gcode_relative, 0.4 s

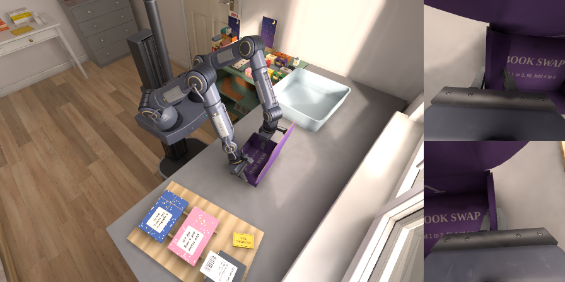R 566 -135 27, 46 0 -89, 0 -100 0, 9. L 545 92 45, 0 -3 -100, 0 -100 3, 37. Base. Camera 773 -610 953, -41 47 -78, 79 61 -5

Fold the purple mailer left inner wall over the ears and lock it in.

T1 G91 G1 X0.0 Y0.0 Z0.0 A0.0 B0.0 C0.0 S0.0
T2 G91 G1 X0.1 Y5.8 Z-19.4 A0.9 B0.1 C-0.1 S25.5
